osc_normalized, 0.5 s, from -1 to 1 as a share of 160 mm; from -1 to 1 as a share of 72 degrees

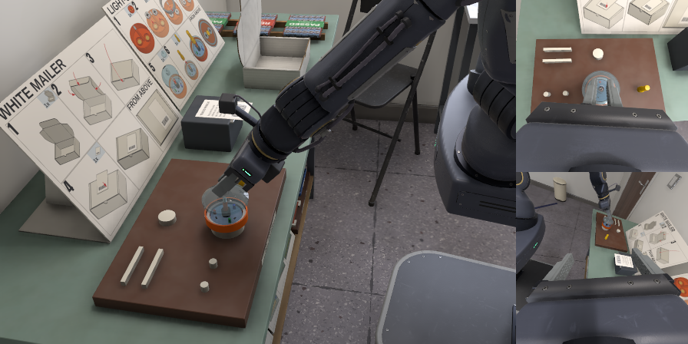R 446 -88 317, 0 90 -43, 89 20 40, 110. L 490 421 123, 64 3 -77, 6 -100 0, 17. Base. Camera 149 1024 670, 33 -72 -61, -92 -38 -5

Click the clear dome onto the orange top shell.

[0.000, 0.000, 0.000, 0.000, 0.000, 0.000, -1.00, 0.008, 0.000, -0.044, 0.000, 0.000, 0.000, 1.00, 0.000, 0.000, 0.000]
